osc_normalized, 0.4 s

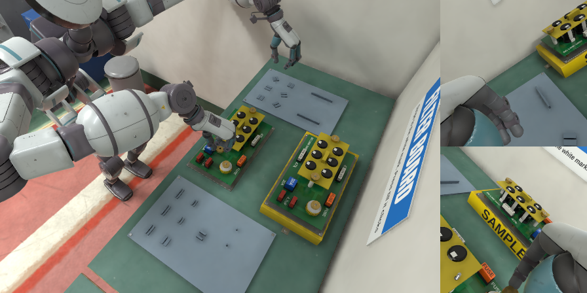R 740 -5 947, 2 0 -100, 93 36 2, 9, tips 22 37 153, 23 78 155, 9 56 78. L 726 486 975, 1 -1 -100, -100 0 -1, 29, tips 22 -33 153, 34 -82 155, 9 -83 154. Base. Camera 1031 -477 1721, -31 50 -81, 84 54 2

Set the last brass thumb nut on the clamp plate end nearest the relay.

[-0.075, 0.416, -0.109, 0.004, -0.010, 0.012, 1.00, 0.000, 0.000, 0.000, 0.000, 0.000, 0.000, 0.000, 0.000, 0.000, 0.000, 0.000, 0.000, 0.000, 0.000, 0.000, 0.51, 0.000, 0.000, 0.000, 0.000, 0.000, 0.000, 0.000, 0.000, 0.000, 0.000, 0.000, 0.000]
